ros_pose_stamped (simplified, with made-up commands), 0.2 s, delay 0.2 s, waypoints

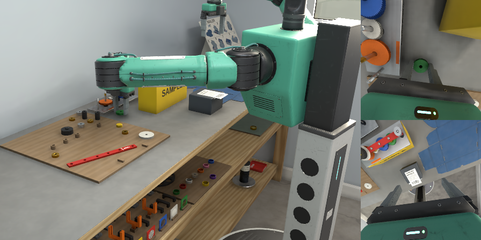R 488 -112 1185, 0 0 -100, 0 -100 0, 110. L 636 282 881, 1 -1 -100, -97 -24 0, 38. Base. Camera -630 1278 1496, 63 -68 -38, -72 -69 3
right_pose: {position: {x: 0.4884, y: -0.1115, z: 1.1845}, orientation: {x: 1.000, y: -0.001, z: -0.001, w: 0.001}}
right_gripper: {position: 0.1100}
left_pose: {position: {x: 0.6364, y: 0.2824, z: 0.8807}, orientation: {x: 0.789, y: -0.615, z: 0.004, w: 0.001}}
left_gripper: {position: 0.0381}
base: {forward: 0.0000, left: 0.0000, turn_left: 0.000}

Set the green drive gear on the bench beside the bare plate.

right_pose: {position: {x: 0.4880, y: -0.1118, z: 1.1851}, orientation: {x: 1.000, y: -0.001, z: -0.001, w: 0.000}}
left_pose: {position: {x: 0.6363, y: 0.2828, z: 0.8747}, orientation: {x: 0.789, y: -0.615, z: 0.004, w: -0.004}}
left_gripper: {position: 0.0286}
base: {forward: 0.0006, left: -0.0002, turn_left: 0.000}
